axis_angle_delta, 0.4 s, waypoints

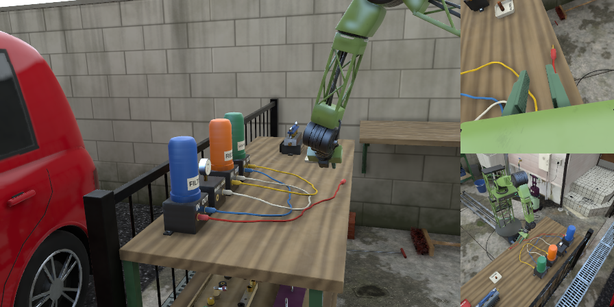R 859 -226 92, 13 -78 -61, -99 -16 0, 32. Base. Camera 448 1116 492, 51 -82 -24, -85 -52 -3

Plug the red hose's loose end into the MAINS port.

position: -3.1 -8.0 -3.5; rotation: 0.17 0.03 -0.99 10.4
base: 0.0 0.0 0.0
